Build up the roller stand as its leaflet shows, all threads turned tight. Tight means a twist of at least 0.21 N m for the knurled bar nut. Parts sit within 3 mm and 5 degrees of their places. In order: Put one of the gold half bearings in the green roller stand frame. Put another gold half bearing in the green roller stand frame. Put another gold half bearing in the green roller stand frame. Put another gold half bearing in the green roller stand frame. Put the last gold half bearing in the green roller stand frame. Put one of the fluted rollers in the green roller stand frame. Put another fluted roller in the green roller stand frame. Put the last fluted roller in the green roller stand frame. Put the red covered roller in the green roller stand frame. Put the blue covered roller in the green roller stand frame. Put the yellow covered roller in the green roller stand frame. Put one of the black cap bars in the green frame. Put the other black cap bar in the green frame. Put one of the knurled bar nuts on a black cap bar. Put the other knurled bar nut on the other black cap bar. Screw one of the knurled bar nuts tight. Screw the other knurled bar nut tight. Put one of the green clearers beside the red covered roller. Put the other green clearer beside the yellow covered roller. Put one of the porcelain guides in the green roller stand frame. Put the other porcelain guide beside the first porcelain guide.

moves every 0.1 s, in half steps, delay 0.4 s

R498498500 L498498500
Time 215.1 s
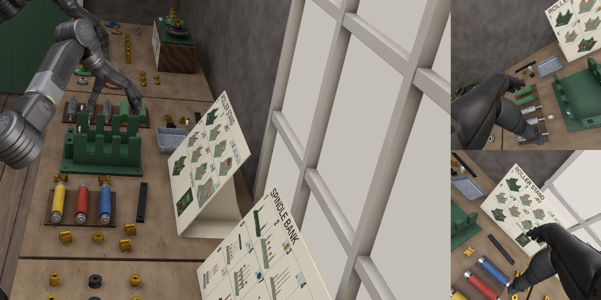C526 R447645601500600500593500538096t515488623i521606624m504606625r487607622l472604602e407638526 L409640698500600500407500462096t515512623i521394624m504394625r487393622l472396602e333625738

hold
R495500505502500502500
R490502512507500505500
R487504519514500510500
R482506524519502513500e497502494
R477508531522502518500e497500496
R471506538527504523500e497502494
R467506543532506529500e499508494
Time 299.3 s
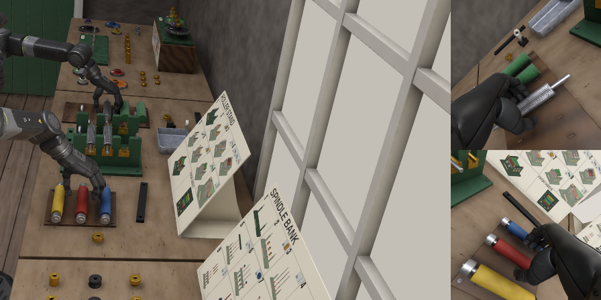C526 R432705592500600500598500522050t515515625i521579626m504580626r488580622l472582609e380627518 L421713747500600500401500488040t515481624i521425625m504427625r487425622l472423609e320668759

Lt501490497i500505498m500501499r501503499l500502500
Lt502474490i499512495m500504497r501504499
L498496498t505461481i499520492m500509496r501507498
L498482498i499521492m500510496
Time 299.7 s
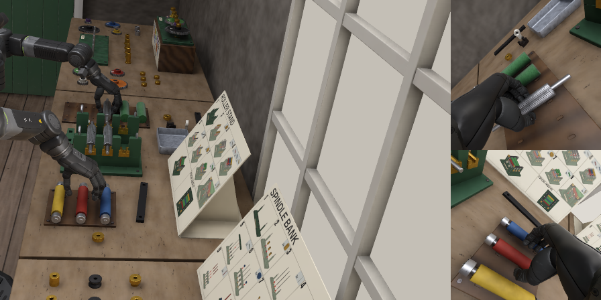C526 R432705592500600500598500522050t515515625i521579626m504580626r488580622l472582609e380627518 L421713747500600500401500488024t515473624i521434626m504434625r487435622l472434609e320668759

L500466498t504462481i499524491m501513496r500508497l500503500
L501444496500500500500i499525491
L503424485t502463481
L513414461501500504500t501464482i499524491r501505499
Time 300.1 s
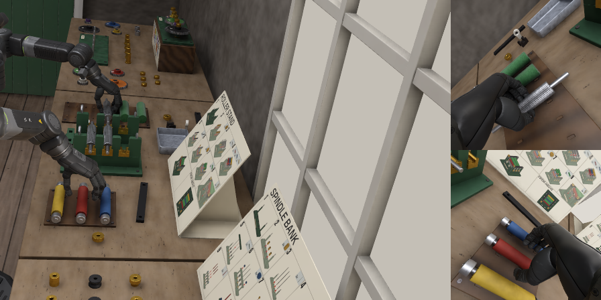C526 R432705592500600500598500522050t515515625i521579626m504580626r488580622l472582609e380627518 L421713746500600500401500488020t517469623i521433625m504434624r488435622l472434609e320668759

L522416435499500506500t500466484i499523492m500510496
L528428413500500508500t500468486i500521493r501504499
L531438407500500508500t499470487m500509496r500505499
L534446400499500506500t499472488i501520493
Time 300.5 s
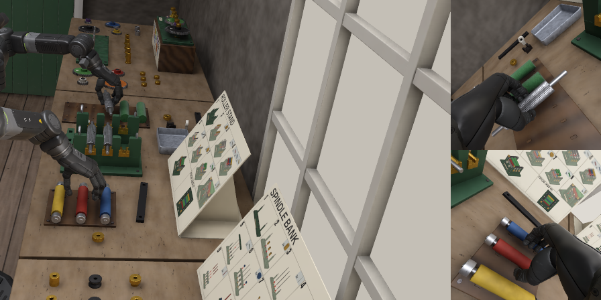C526 R432705592500600500598500522050t515515625i521579626m504580626r488580622l472582609e380627518 L422702745499600500401499488019t518469623i521434625m505435625r487437621l472437609e322668759

L535452398499500506500t498473489i500519494m500508497
L535458396499500506500t498474490i500518494e619478482
L535462394500500508500t498475490i499517494e615472472
L535466394499500506500i499516495m501507497e611468461
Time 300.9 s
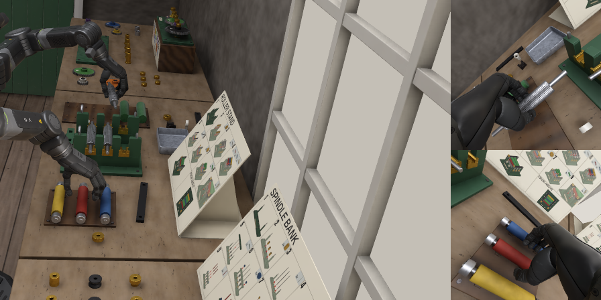C526 R432706592500600500598500522050t515515625i521579626m504580626r488580622l472582609e380627518 L428689727493600499401493488020t517469623i520434625m504435625r487437622l472437609e339666761

L535474394500500508500t498475491
L537480393499500506500
L536486391497502507500t498474490r501506498
L533502396497500507500
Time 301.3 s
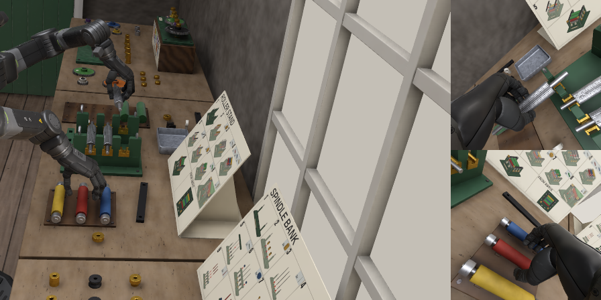C526 R432705592500600500598500522050t515515625i521579626m504580626r488580622l472582609e380627518 L436681706488599499401488488020t516470624i521434625m504435625r487437622l472437609e364662757

L529518407499500506500e572492439
L519532437501500504500e544500461
L509534470500500502500t499473489i500517494m500508497e521510482
L500520492e504506497
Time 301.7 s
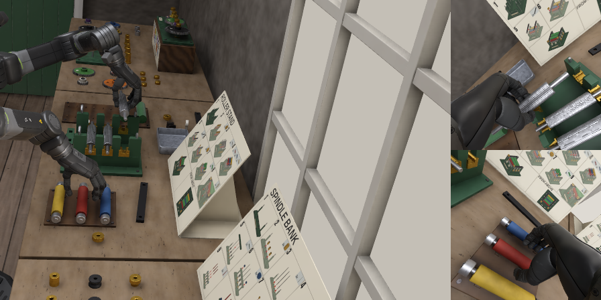C526 R432706592500600500598500522050t515515625i521579626m504580626r488580622l472582609e380627518 L444679684483598498402482489020t516470624i520434625m504435625r487437622l472437609e386657746

hold
hold
hold
R500510498500498500500t500502500i500497500m500497500r500497500l500498500 L496500499496504499500
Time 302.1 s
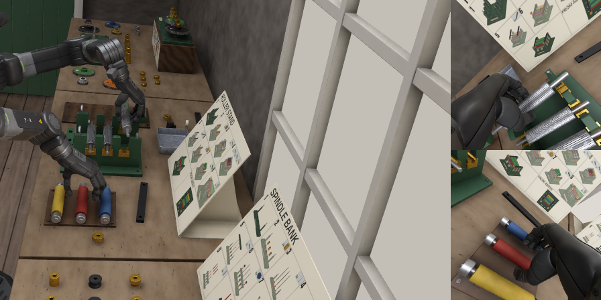C526 R432706592500600500598500522050t515515625i521579626m504580626r488580622l472582609e380627518 L447687672479598498403479488020t516470624i521434625m504435625r487437622l472437609e396656737

R499520496t500504500m500498500r500496500l500495500 L494508499494508499500
R497526496500498498500t501518497i500491499m500495499r500496500 L494526499496508499500
R498526498t500502500i500498500m500497500 L498542498
R498524498t501510498i500493499m500495499 L498548498500500500500
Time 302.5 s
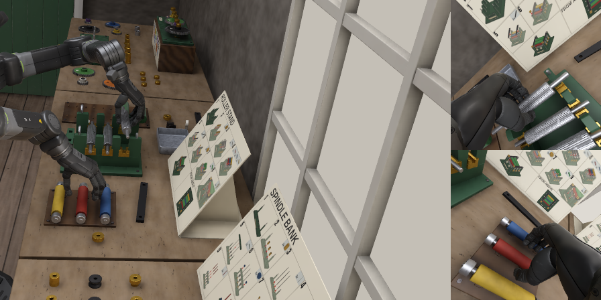C526 R432706592500600500598500522050t515515625i521579626m504580626r488580622l472582609e380627518 L447687672479598497403479489020t516470624i521434625m504435625r487437622l472437609e396657737

R500518498500500500500t499493501i500502500m500499500 L498542498
R498508498 L498532498
L498520498t498473489
R496500499m500501500 L498508500
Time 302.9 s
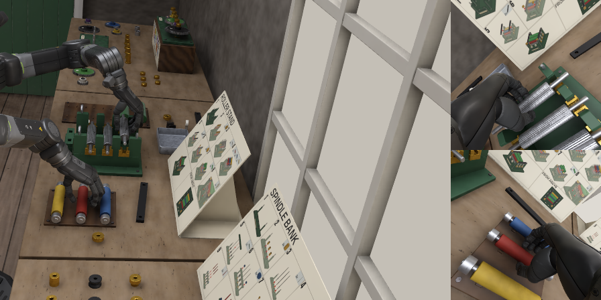C526 R432711592500600500597500523035t515524624i521573625m504575625r488575622l472577609e382630518 L447695672480598496402479493020t516470624i521434625m504435625r487437622l472437609e394660739

R498500498t500497500
Rt500497500
L498496498
Rt500497500 L498494498
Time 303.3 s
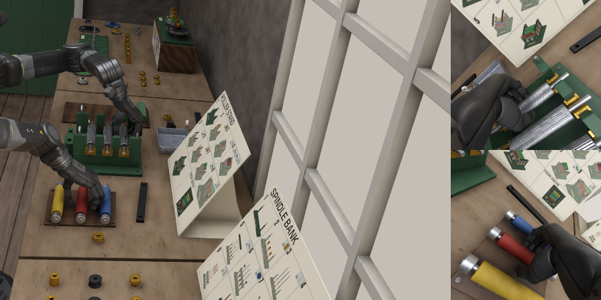C526 R432713592500600500597500523039t515520624i521574625m504574625r488575622l472577609e383631518 L447702672480598496402479493020t515470624i521434625m504435625r487436622l472437609e393664740

hold
Rt500497501
hold
Rt501498501i501501501
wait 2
Rt501499500m499501501
Rt501500500i500498500m499500501r500499500 Lt498474490i500516495
Rt500507499i500492499m500494500r500494500l500494500 L498498498t499487496i500508498m500504499r500503499
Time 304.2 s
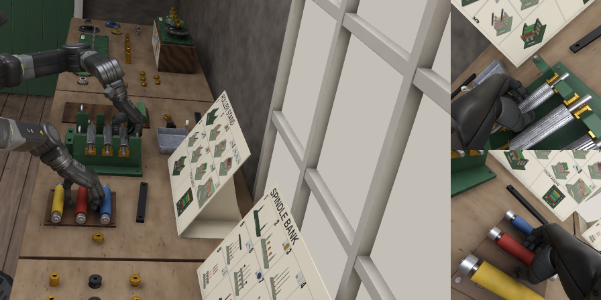C526 R432713592500600500597500523042t515518625i521575626m504574625r488575622l472577609e383632518 L447702672480598496402479493020t515470624i521434625m504435625r487436622l472437609e393664740

Rt500513500i500487500m500489500r500488500l500489500 Lt500501500i499500500m500499500r500499500
Rt500513500i500491500m500488500r500488500l500488500 Li500499500l500499500
Rt500507500i499500500m500494500r500494500l500495500 Lt500501500i500499500m500498500r500498500l500498500
Rt500501499i499496499m500499499r500499500l500495500 Lt500502500i500498500m500498500r500498500l500497500
Rt501513496i499490497m501497498r500497499l500495500 Lt500503500i500497500m500497500r500497500l500496500
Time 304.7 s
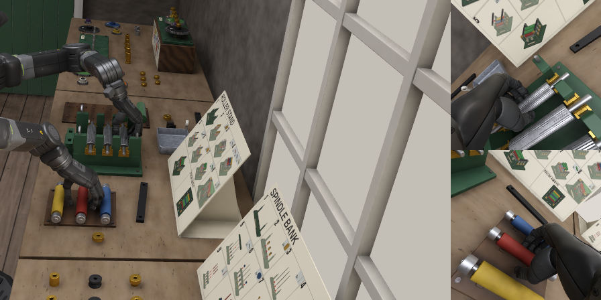C526 R432713592500600500597500523035t515521624i521570625m504571626r488572622l472574609e383632518 L447702672480598496402479493021t516471624i521434625m504435625r487436622l472437609e393664740

Rt502524492i500484496m501494497r500496498 Lt499506500i500495500m500496500r500493499l500491500
Rt504534486i499480493m501490496r500494498 Li500497500
Rt504534486i499480493 Li500499500
Rt503533486r500496499l500499500 Lr500499500
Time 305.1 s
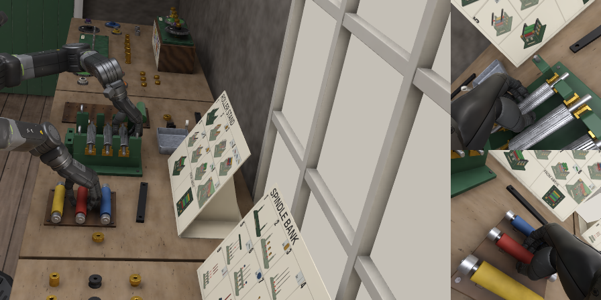C526 R432713592500600500597500523024t515527625i521566626m504565626r488565622l472564609e383632518 L447702672480598496402479493026t516473624i521431626m504432625r487433622l472434609e393664740

R498492498t501531487m500491497 L500490500
R498480498t501529488i500481494 L502478500t500501501
R498460498t500527490i500482494m500492497 L502462500
R498440500500500500500t500524491i500483494m500493497 L498448500
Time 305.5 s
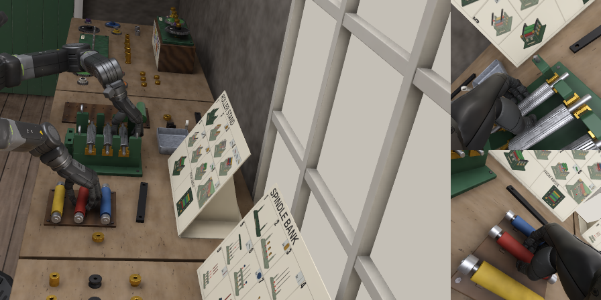C526 R432713592501600500597499523020t517530624i520565626m504564625r487563621l472561609e383632518 L447702672480598496402479493034t515478624i521428626m504429625r487427622l472426609e393664740

R496420513498500502500t499522492i500484495 L499434506t500499500m500499500
R497406529499500504500t499520493i500486496m500494498e485450527 L505422517501500496500
R494408552499500506500t499519494r501497499e494444546 L516428540501498494500
R491420569499500506500i499487496m500495498e507450560 L529442566501498494500
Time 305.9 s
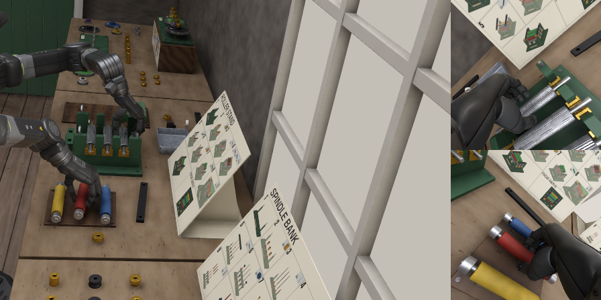C526 R432709591500600500597500523020t516530624i521565626m504564625r487563622l472560609e382630517 L448697672480598495402479493035t515479625i521428626m504429625r487427622l472426609e394663740

R489432583497500507500e518456572 L536462585501498494500
R489442592499500506500e523464579 L540478594503498493500
R488450598499500506500t499521493e524470585 L543492596503498493500
R488458598499502506500e523476589 L542500594502498491500
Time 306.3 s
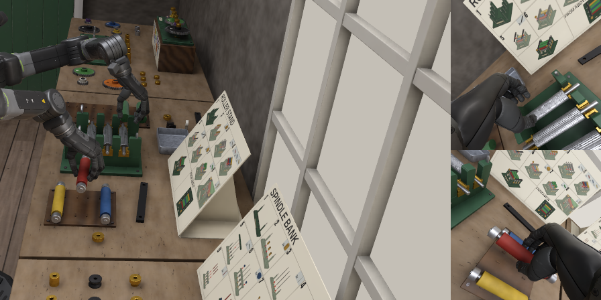C526 R431691599496600499597504523021t516528624i522564626m504564625r488563622l472560609e378620522 L450683678483598496402482492035t515478625i521428626m504428625r487427622l472426609e393658740

R487466600499502506500t500522493i500486496e522482594 L540508594502498491500
R487470600499500506500e520488594 L540512592502498491500
R487476602499500506500e518494596 L540516592503498493500
R487484602499500506500l501499500e517500599 L540518592503498493500
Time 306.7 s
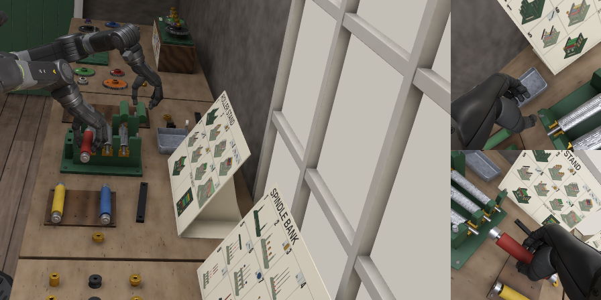C526 R429681619491600498597509522021t515528624i521564626m504564625r488563622l472560609e382612538 L459679698487599497401486491035t515478625i521428626m504428625r487427622l472426609e387658745

R487492602499500506500i499487496r500497499e526520595 L540520590502498491500
R485498603499500506500e540546592 L540522590502498491500
R486514596499502506500e545566587 L539524586503498493500
R488528588501502504500e544580583 L538524582503498493500
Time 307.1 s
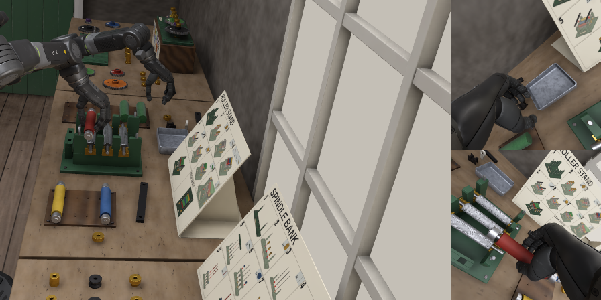C526 R426676640486599496597514522021t515528624i522564626m504564625r488563622l472560609e386609558 L468682718492600498401491489035t515478625i521428626m504428625r487427622l472426609e382660748

R492538565501500504500t499521493l499499499e534572563 L532522569503498493500
R494540534e523552536 L522514551503498493500
R496526509e515532513 L512504528
R496510499e507516507 L502500510
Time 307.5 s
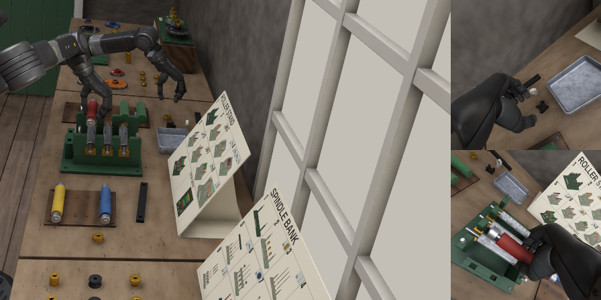C526 R423678662482598495596519521021t515528624i522564626m504564625r488564622l473560610e393617578 L477688738496600499401496488035t515478625i521428626m504428625r487427622l472426609e381662749

hold
L498498498
hold
R497502496
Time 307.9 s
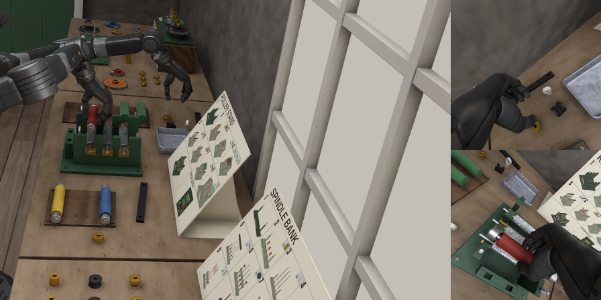C526 R422686669480598495596520521021t515528624i522564626m504564625r488564622l472560609e399629586 L482691747499600500401499487035t515478625i521428626m504428625r487427622l472426609e383663748

R497514494498498502500
R497526494498496502500
R498532498e517538503
R498532498e516538501
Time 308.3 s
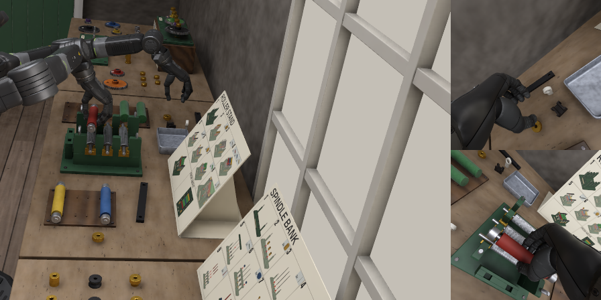C526 R423686669480598495596520521021t515528624i522564626m504564625r488564622l472560609e399629586 L482691748500600500401500487035t515478625i521428626m504428625r487427622l472426609e383663748

R498524498l501499500e511526502
R498512498
hold
hold
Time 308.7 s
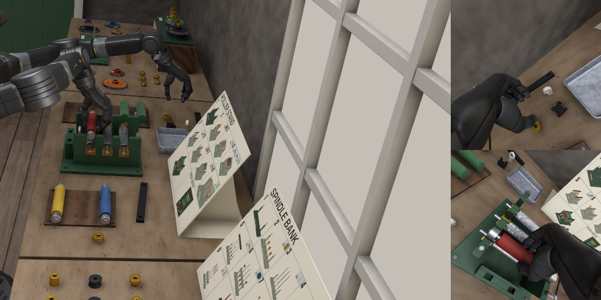C526 R422692669479598494595522523021t515528624i522564626m504564625r488564622l472560609e401633586 L482692748500600500401500487035t515478625i521428626m504428625r487427622l472426609e383663748

hold
R498500498t500515496i499491497m500496499r500498499
Rt500504499i500497499m500499500r500499500l501500500
Rt500499500i500501500m500501500r500501500l500501500
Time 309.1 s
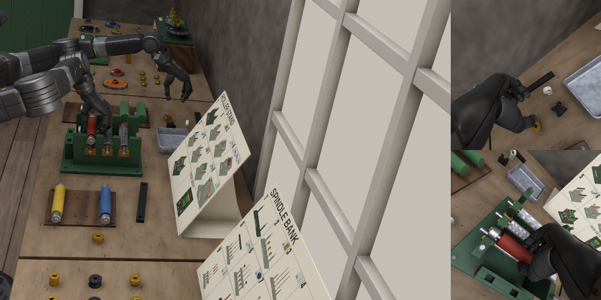C526 R423695669479598494595521523021t515528624i522564626m504564625r488564622l472560609e403636586 L482691748500600500401500487035t515478625i521428626m504428625r487427622l472426609e383663748

Rt500499500i500502500m500502500r500502500l500502500
Rt500499500i500502500m500502500r500502500l500503500
Rt500498500i500502500m500503500r500503500l500503500
Rt500494500i500507500m500506500r500506500l500508500
Rt500496500i500506500r500506500l500510500
Rl500510500
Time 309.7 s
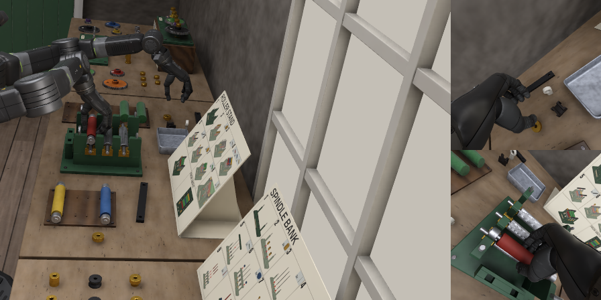C526 R423695669479598494595522523024t515526624i521566626m503565625r487565622l472560609e403636586 L482691748500600500401500487035t515478625i521428626m504428625r487427622l472426609e383663748

hold
R498494498i500499500
R500484498
R502468500
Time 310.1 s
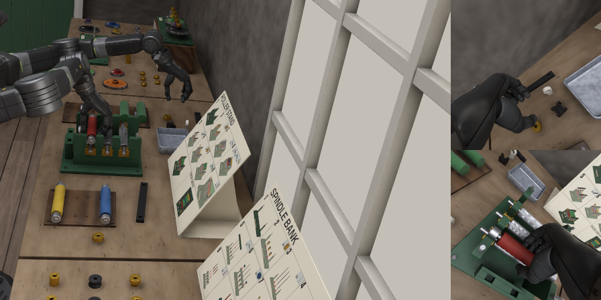C526 R422695669479598494595522523034t515522624i521572626m503571625r487571622l472569609e403636586 L482691747500600500401500487035t515478625i521428626m504428625r487427622l472426609e383663748

R502450498
R502440489500500498500
R509440464501500496500
R519450431503502493500e498472435
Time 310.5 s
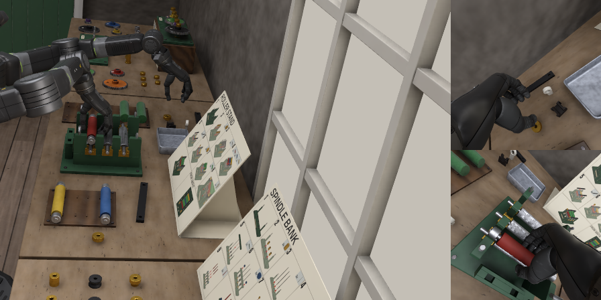C526 R423694669479598494595522523035t515522624i521572626m503572626r487572622l472574609e403636586 L482691747500600500401500487035t515478625i521428626m504428625r487427622l472426609e383663748

R525474406503502493500
R528496393502500491500
R530512390500500492500
R531518394500500492500e498516405
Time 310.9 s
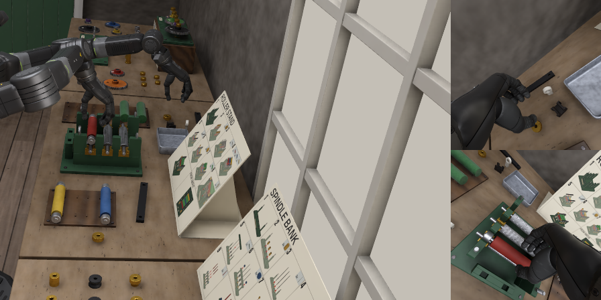C526 R424683666481598494595520523035t515522624i521572626m503572626r487572622l472575609e401632583 L482691748500600500401500487035t515478625i521428626m504428625r487427622l472426609e383663748

R531526396501500494500e492518404
R529530395503500493500e488524405
R529530395502502491500e482526406
R529534395502502491500e477534409
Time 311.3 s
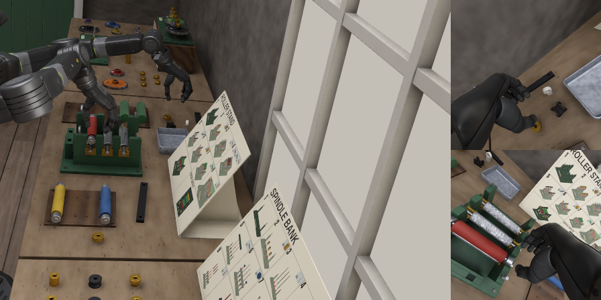C526 R431682645486599496596514522035t515522624i521572626m503572626r487572622l472575609e402630562 L482691747499600500401500487035t515478625i521428626m504428625r487427622l472426609e383663748

R529540397500500492500e476540415
R530542399500500492500e470540418
R526546403501500494500e467540425
R522546414503500493500e468536437
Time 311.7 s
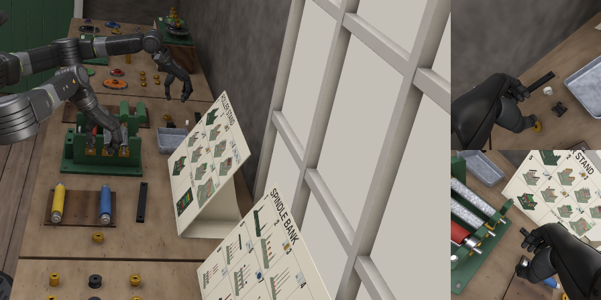C526 R438688624492600498597508522035t515522624i521572626m503572626r487572622l472575609e399635541 L482691747500600500401500487035t515478625i521428626m504428625r487427622l472426609e383663748

R515548440501502494500e480536457
R506540468e492528479
R502522489500500498500e499512494
Re500502498
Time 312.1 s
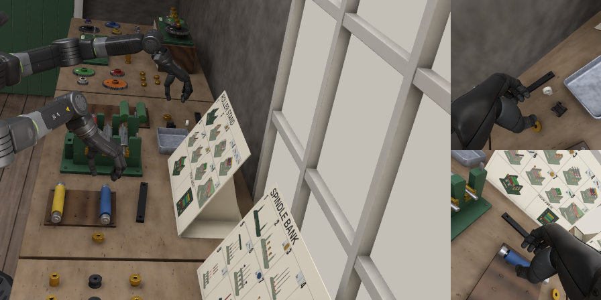C526 R444697603497600499598503522035t515522624i521572626m503572626r487572622l472575609e393643523 L482691747500600500401500487035t515478625i521428626m504428625r487427622l472426609e383663748

hold
R498496498
hold
hold
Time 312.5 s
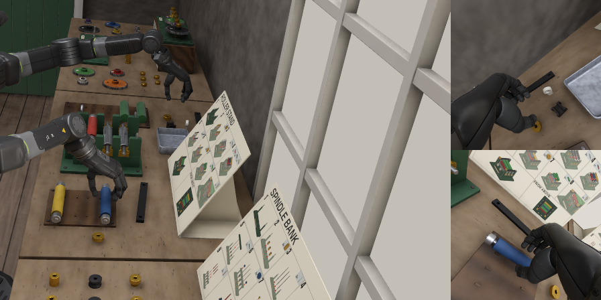C526 R447705594500600500598500521035t515522624i521572626m503572626r487572622l472575609e390648517 L482691748500600500401500487035t515478625i521428626m504428625r487427622l472426609e383663748

R500508498t500497500i500503500m501503500r500503500l500503500
R502524498
R502534498502498500500
R502534498m500501500
R500524498500500500500
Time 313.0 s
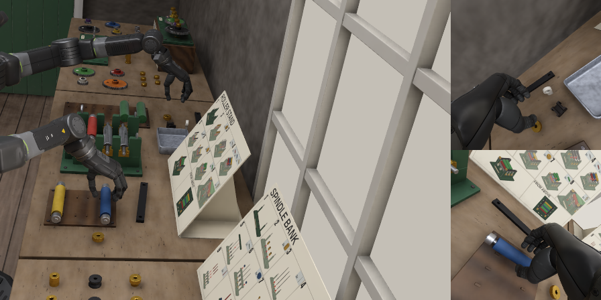C526 R447705594500600500598500522035t515522624i521572626m503572626r487572622l472575609e390648517 L482691747500600500401500487035t515478625i521428626m504428625r487427622l472426609e383663748

R498510498
hold
hold
Ri499500499
